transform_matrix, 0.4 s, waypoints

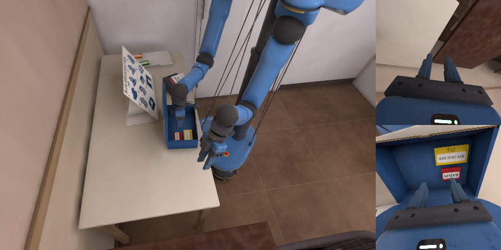R 485 88 106, 2 0 -100, 33 95 0, 55. L 540 431 272, 41 19 -89, -1 98 20, 32. Base. Camera 776 711 1002, -29 -52 -80, -89 46 3
right matrix: -0.945 0.327 0.016 0.485 0.327 0.945 -0.003 0.088 -0.016 0.002 -1.000 0.106; gripper: 0.055
left matrix: -0.910 -0.015 0.414 0.540 0.071 0.979 0.191 0.431 -0.408 0.203 -0.890 0.272; gripper: 0.032
base: 0.000 0.000 0.000

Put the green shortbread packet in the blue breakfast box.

right matrix: -0.989 0.134 0.056 0.419 0.133 0.991 -0.013 -0.043 -0.058 -0.005 -0.998 0.111
left matrix: -0.910 -0.015 0.415 0.540 0.071 0.979 0.192 0.431 -0.409 0.205 -0.889 0.272
